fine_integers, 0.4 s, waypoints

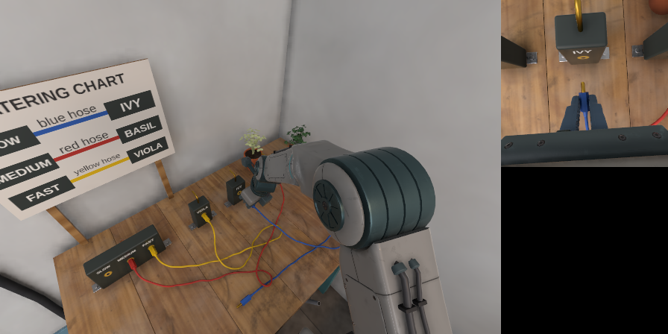R 324 557 926, 1 33 -94, 100 -5 0, 13. Base. Head 46 43. Camera -18 210 1550, 51 52 -68, 72 -70 0
32372,55704,92625,-20928,-19884,-3511,1337,0,0,0,7998,7501

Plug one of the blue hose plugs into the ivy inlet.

32676,57931,92224,-21069,-19722,-3671,43,-1,2,4,7996,7501
